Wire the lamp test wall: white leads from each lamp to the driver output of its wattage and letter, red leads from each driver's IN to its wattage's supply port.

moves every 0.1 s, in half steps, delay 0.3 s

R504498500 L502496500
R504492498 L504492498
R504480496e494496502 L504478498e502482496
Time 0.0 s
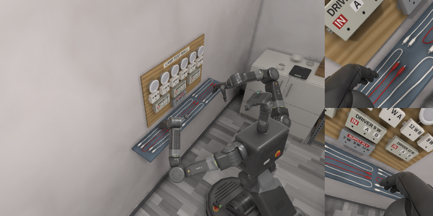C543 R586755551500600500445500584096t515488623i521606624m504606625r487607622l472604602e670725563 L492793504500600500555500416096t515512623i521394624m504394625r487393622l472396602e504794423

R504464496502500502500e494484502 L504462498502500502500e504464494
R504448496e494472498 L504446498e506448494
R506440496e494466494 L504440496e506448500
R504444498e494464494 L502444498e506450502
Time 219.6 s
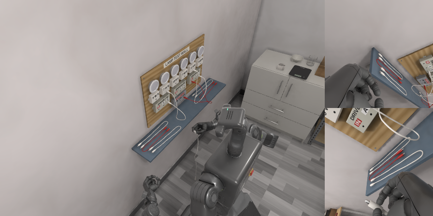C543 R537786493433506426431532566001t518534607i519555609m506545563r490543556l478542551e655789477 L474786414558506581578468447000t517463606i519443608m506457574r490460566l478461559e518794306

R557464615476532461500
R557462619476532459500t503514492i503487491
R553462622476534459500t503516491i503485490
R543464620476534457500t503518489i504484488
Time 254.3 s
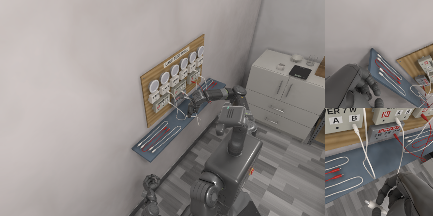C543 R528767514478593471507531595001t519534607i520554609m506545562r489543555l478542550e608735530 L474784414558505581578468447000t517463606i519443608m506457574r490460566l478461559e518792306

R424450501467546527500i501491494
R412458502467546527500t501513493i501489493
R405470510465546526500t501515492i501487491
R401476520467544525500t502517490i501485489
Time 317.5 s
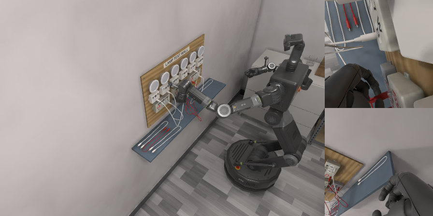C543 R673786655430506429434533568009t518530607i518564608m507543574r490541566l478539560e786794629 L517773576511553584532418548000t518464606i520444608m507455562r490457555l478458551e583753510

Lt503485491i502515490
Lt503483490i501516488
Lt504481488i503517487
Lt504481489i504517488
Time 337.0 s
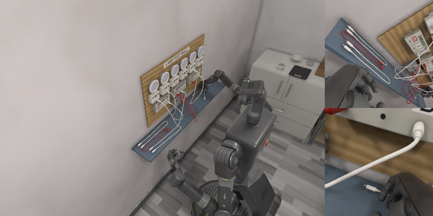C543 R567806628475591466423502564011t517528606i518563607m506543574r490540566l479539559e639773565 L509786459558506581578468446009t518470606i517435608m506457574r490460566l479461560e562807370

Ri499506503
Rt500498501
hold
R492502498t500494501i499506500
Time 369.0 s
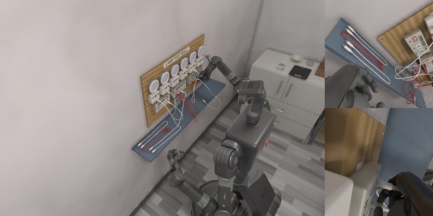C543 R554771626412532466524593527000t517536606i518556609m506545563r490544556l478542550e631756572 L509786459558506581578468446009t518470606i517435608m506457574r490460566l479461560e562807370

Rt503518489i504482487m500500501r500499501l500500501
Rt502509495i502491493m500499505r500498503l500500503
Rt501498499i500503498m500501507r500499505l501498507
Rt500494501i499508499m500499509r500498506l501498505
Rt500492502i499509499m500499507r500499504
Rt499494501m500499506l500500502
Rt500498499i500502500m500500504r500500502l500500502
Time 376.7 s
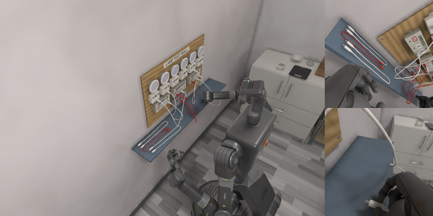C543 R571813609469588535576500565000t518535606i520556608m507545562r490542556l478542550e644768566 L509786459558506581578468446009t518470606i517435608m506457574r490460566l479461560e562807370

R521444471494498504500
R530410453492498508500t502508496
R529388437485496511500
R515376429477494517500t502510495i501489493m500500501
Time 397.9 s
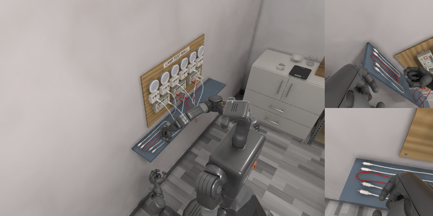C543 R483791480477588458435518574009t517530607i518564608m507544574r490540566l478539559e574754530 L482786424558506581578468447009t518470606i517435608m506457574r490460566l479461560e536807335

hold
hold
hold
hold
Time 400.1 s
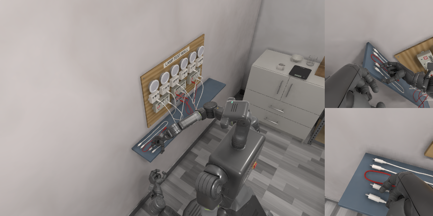C543 R472810479479590461429514569047t515505623i515590624m507544574r490540566l478539559e567762524 L482786424558506581578468447009t518470606i517435608m506457574r490460566l479461560e536808335

R487508515e494496498
R483504519
R481504521i499504500
R487506513502500502500i499504500
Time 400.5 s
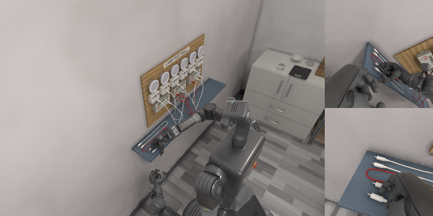C543 R470814479479590461429513569046t515504623i516587624m507544574r490540566l478539559e566765522 L482786423558506581578468447009t518470606i517435608m506457574r490460566l479461560e536808335

R498508508506500504500i499505500
R504508502508500506500i499506500
R504508502508500508500i499507500
R502508502
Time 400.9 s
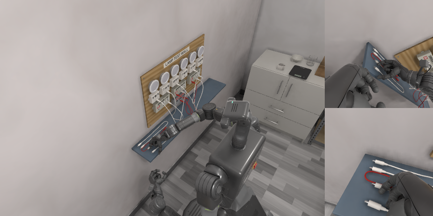C543 R467814482478590462428512569045t515504623i516586624m507544574r490540566l478539559e565763522 L482786423558506581578468447009t518470606i517435608m506457574r490460566l479461560e536808335

hold
Ri499505499
hold
hold
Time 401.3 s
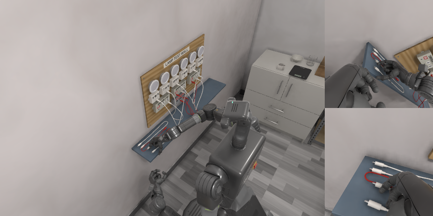C543 R467815482473590466428505569047t515504623i515589624m507544574r490540566l478539559e566765522 L482786423558506581578468447009t518470606i517435608m506457574r490460566l479461560e536808335

hold
hold
Ri498503500
R500506504500500498500t500502498i499497495
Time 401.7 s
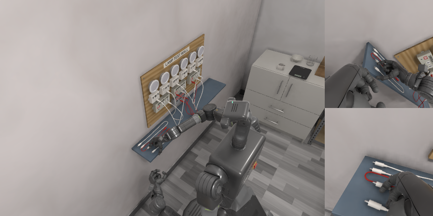C543 R467815482473590466428504569047t515504623i515590623m507544574r490540566l478539559e566765522 L482786423558506581578468447009t518470606i517435608m506457574r490460566l479461560e536808335

R498510504502500500500t500506492i500490487
R496514504504500502500t500511484i501487485
R494514502504502504500t501512486i502489490
R494514502504502504500t501511491i502490496
R496514500t501509497i501490499
R498514500502500502500t501511499
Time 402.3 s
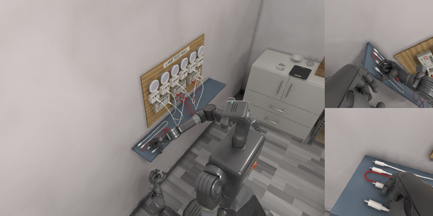C543 R467816482473591467428503569035t516512615i515579611m507544574r490540566l478539559e566766521 L482786424558506581578468447009t518470606i517435608m506457574r490460566l479461560e536808335

R500514500t501508500i500496500
R500508504t500500501i500500501
R502504504t499499499i501494498m500500499r500500499l501500499
Rt500507497i503486494m500500497r500500497l501500498
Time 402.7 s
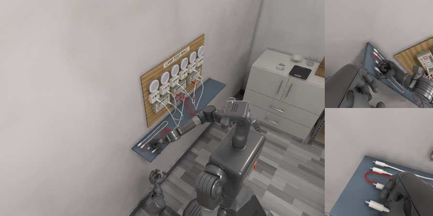C543 R466819482470591470428500570016t517525606i517567607m507544574r490540566l478539559e566768520 L482786423558506581578468447009t518470606i517435608m506457574r490460566l479461560e536808335

Rt501516493i504480490l501500497
Rt501516494i502486493m500500497r500500497
Rt500510497i501491498m500500497r500500497l501500498
Rt500505499i499494499m500500497r500500497l500500498
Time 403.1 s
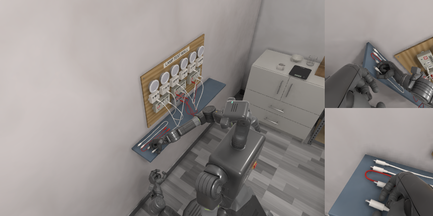C543 R465820482470591470428500569008t518529605i519560605m507544573r490540565l479539558e566768520 L482786423558506581578468447009t518470606i517435608m506457574r490460566l479461560e536808335

Rt500500499i496498500m500500497r500500497l500500498
Rt500495501i499502501m500500497r500500497l500500498
Rt499493502i499504502m500500497r499501498l500501498
Rm500500501r499502501l500501501
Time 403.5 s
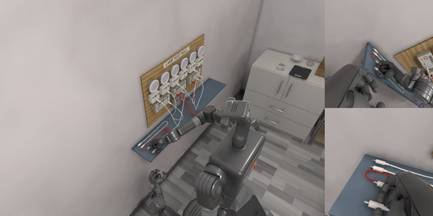C543 R466820482470591470428500569001t518534605i521556605m507544569r491540562l479540556e566768520 L482786423558506581578468447009t518470606i517435608m506457574r490460566l479461560e536808335

R502500500500498500500t499498501i499507501m500500504r500501503l500500503
R502502500500492500500m500500505r500500504l500499504
R500504500500486500500m499500504r500500504
R500504500498484500500t500500501m499500503r500500503l500499502e504486508
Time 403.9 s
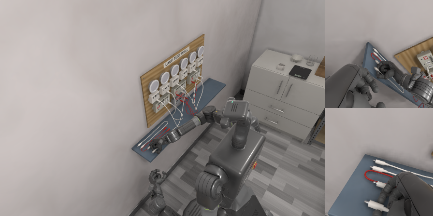C543 R465819482470591470428500570006t518529605i518558607m507544566r490540559l479540553e566768520 L482786423558506581578468447009t518470606i517435608m506457574r490460566l479461560e536808335

R500504500498484500500t500502500i500499500m500500501r500500501
Rt500504499i501496499m500500497r500500497l501501498
Rt500503499i501497499
R502504500t499501500i500499500m500500497
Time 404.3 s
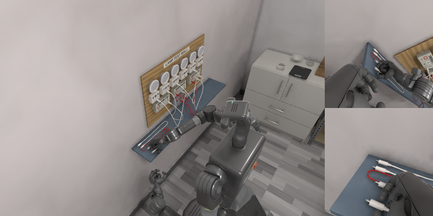C543 R465819482472591468423500564008t518530605i518563607m506544571r490541564l478539557e566767521 L482786423558506581578468447009t518470606i517435608m506457574r490460566l479461560e536808335

Rt499499501i499501501m500500497r500500497l500500498
Ri500497501m500500499r500501498
Rt500504499i501490498r500501499
Rt501511496i503485494
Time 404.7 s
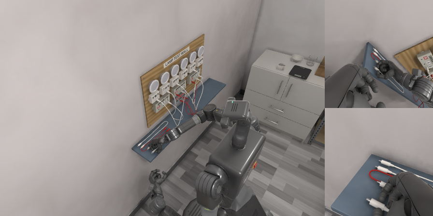C543 R465820482474590466421500561004t518533604i519560606m506544568r490541561l479540555e567766521 L482786423558506581578468447009t518470606i517435608m506457574r490460566l479461560e536807335

R502504500t502517492i504483490m500501499r500501499l500501499
Rm500501498r500501498l500501498
Rt502518490i504482489m500500497r499501497
Rm500500497l500501498
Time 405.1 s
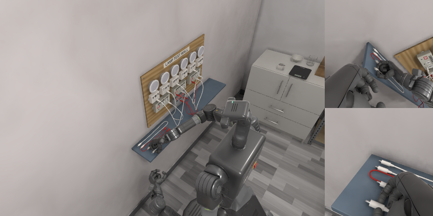C543 R465820482474590466421500561001t518534604i519555606m506543567r490541560l479540554e567766521 L482786423558506581578468447009t518470606i517435608m506457574r490460566l479461560e536807335

Rm500501498
hold
R500488500
R500462500
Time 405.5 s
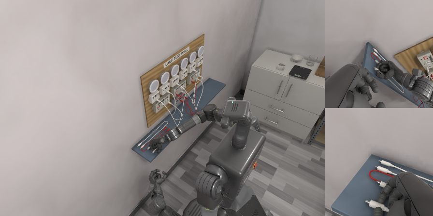C543 R466819482474590466421500561000t518535605i519555607m506544565r490542557l478541552e567766521 L482786423558506581578468447009t518470606i517435608m506457574r490460566l479461560e536807335

R500454500r500501499
R502468502t501513493i503486491m500500499l500500499
Rt500508496i502489494r500501498
Rt500506496i502491494r500500499
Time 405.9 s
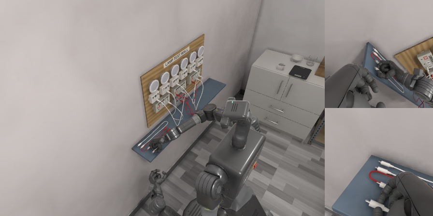C543 R466819481474590466421500561000t518535605i519555608m506545563r490543556l478542551e567765522 L482786423558506581578468447009t518470606i517435608m506457574r490460566l479461560e536807335

Ri501491494
hold
hold
R508476504496506500500
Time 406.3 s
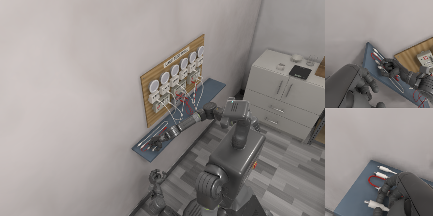C543 R466813481474590466421500561000t518535606i521555608m506545562r490543555l478542550e567763523 L482786423558506581578468447009t518470606i517435608m506457574r490460566l479461560e536807335

R518446507492512498500
R530406511486520497500e517460527
R539382514480526497500e521448531
R545364516478530499500t501509495i502489493m500500501r500500501l501500501e527442533
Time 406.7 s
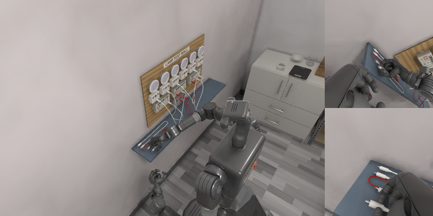C543 R466813482474590466421501561000t518535606i519555608m506545562r490543555l478542550e567763523 L482786424558506581578468447009t518470606i517435608m506457574r490460566l479461560e536807335

R549362520476532497500t502511494i503487492e527442529
R551370524472538497500t502513493i503486491e525446525
R551382528468542495500t502515491i504484489
R553392532466546494500t502517490i504483487
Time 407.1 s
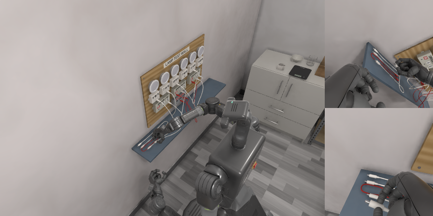C543 R472792484469586460432509573000t518535606i519555608m506545562r490543555l478542550e571754528 L482786424558506581578468447009t518470606i517435608m506457574r490460566l479461560e536807335

R553396534464548494500t502518489i504482486
R554402538462550494500
R554406540462550496500
R556410543462550496500e533460513
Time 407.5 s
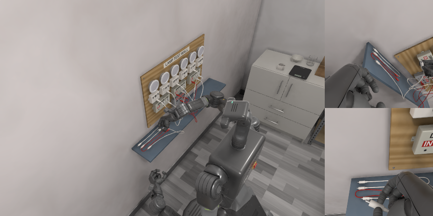C543 R481768489459579454454526585000t518535606i519555608m506545563r490543556l478542551e576745533 L482786424558506581578468447009t518470606i517435608m506457574r490460566l479461560e536808335

R558416547464550494500
R566428557466548494500
R573442571468544495500
R584462588472538497500
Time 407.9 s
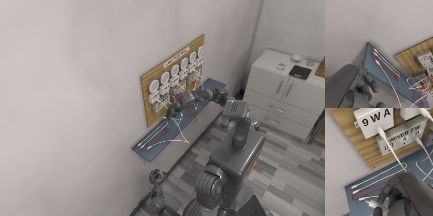C543 R491749496444568452484548586000t518535606i519555608m506545563r490543556l478542551e582739536 L482786424558506581578468447009t518470606i517435608m506457574r490460566l479461560e536808335

R594478602476532497500
R599494610478530497500t502516491i504483488r500500499
R599502612478528497500t502511494i503487491m500500499l500500499
R597508614480528497500t501507496i502490494r500501499e620504493
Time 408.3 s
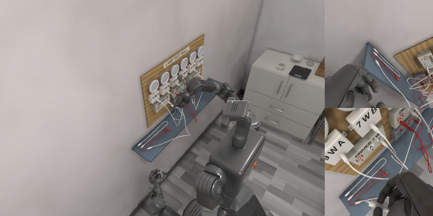C543 R504737509433560457510565575000t518535606i519555608m506545563r490543556l478542551e593735539 L482786423558506581578468447009t518470606i517435608m506457574r490460566l479461560e536807335

R593514614480526497500t501506496i502491494e611504487
R585526614484524497500
R577542616486520497500
R565558615490514498500
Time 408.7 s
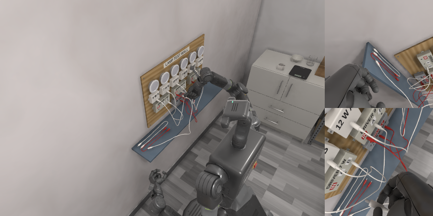C543 R523737531426555462525575561000t518535606i519555608m506545562r490543555l478542550e616737540 L482786424558506581578468447009t518470606i517435608m506457574r490460566l479461560e536807335

R557570615492510498500
R549578612496508500500t501507496i502490494r500499500l501500501
R543578610496508500500t501509495i503488492m500500501
R522568593498506498500t501512494i503486491
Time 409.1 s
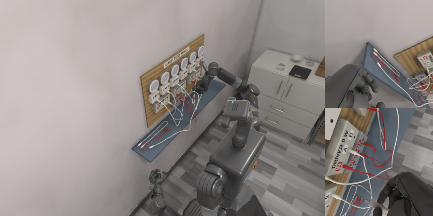C543 R539745554421552467533580550000t518535606i519555608m506545562r490544555l478542550e632738536 L482786424558506581578468447009t518470606i517435608m506457574r490460566l479461560e536807335

R497556574498506498500t501514492i503485489
R470542555t502515491i504483488
R456536544t502517489i504482486
R448530538t502517490
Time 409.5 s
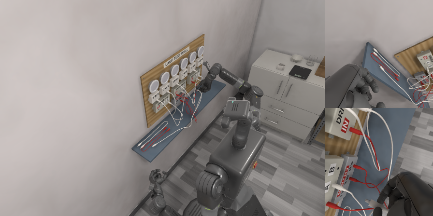C543 R548759575420551469535582545000t518535606i519555608m506545563r490543556l478542551e637741534 L482786424558506581578468447009t518470606i517435608m506457574r490460566l479461560e536807335

R448528536t502516491i504483488e441506513
R450526534i504483487
R457522530t502517490i504482487
R471514519
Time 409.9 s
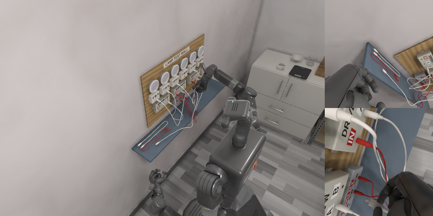C543 R541767584420552470536582544000t518535605i519555607m506545563r490543556l478542551e627745537 L482786424558506581578468447009t518470606i517435608m506457574r490460566l479461560e536807335

Rt502515491i504483488
Rt501511494i503487491m500500499r500501500
Rt501507497i502491494r500501499l500500499
Rt501506497
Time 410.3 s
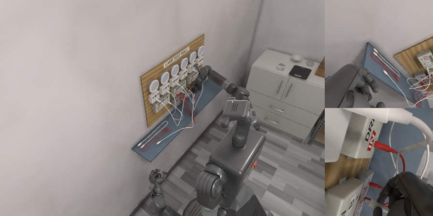C543 R534772590420552470536582544000t518535606i519555608m506545563r490543556l478542551e617745539 L482786424558506581578468447009t518470606i517435608m506457574r490460566l479461560e536807335

hold
Rl500500501
R496498498
hold
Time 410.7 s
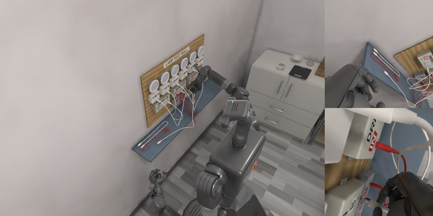C543 R533772590420552470536582544000t519535606i520555608m506545562r490544555l478542550e616745539 L482786424558506581578468447009t518470606i517435608m506457574r490460566l479461560e536807335

hold
hold
R490500502498502498500
R482500505498504498500
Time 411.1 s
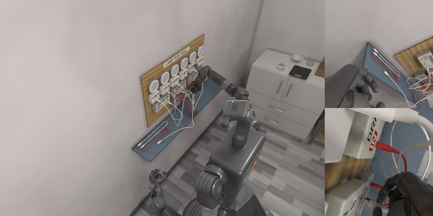C543 R533772590420552470536582544000t519534606i520555608m506545562r490544555l478542551e616745539 L482786424558506581578468447009t518470606i517435608m506457574r490460566l479461560e536807335

R478500509498504498500m500500501r500500501
R483498511500504500500
R493496512502508502500
R498492510506512506500
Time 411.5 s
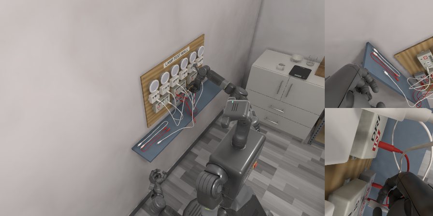C543 R531772591420552471538582543000t519534606i520555608m506545562r490544555l478542551e614745539 L482786424558506581578468447009t518470606i517435608m506457574r490460566l479461560e536807335

R496490508t501509495i501489492
R490492508t502511494i502487491
R484492509t502513493i502485489
R479492511t503515492i503483488
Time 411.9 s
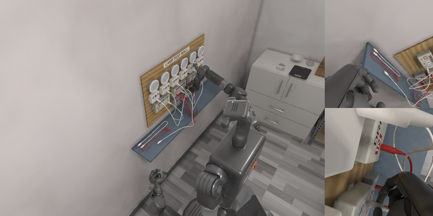C543 R530772593418551476539582542001t518535606i520555608m506545563r490544556l478542551e613745539 L482786424558506581578468447009t518470606i517435608m506457574r490460566l479461560e536807335

R482494509t504516490i504482486
Rt505517490i505481486
hold
hold
